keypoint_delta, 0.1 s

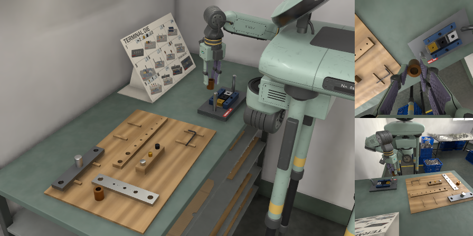R 135 682 1339, 0 100 0, 89 0 46, 28. Base. Camera 1707, 0 54 84, 100 -1 0

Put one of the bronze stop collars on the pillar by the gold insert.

R522511515511500506490500497 B500500500
